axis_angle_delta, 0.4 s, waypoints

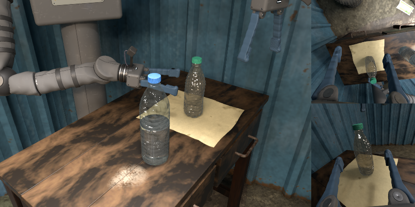R 383 255 131, 47 88 -12, 88 -47 -1, 124. L 562 430 270, 0 0 -100, 21 -98 0, 124. Camera 1129 -103 531, -80 31 -51, 36 93 -1

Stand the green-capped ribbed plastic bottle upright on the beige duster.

right position: -2.3 -4.2 3.3; rotation: 0.86 -0.26 0.43 0.2
left rotation: 0.82 -0.16 0.54 0.1
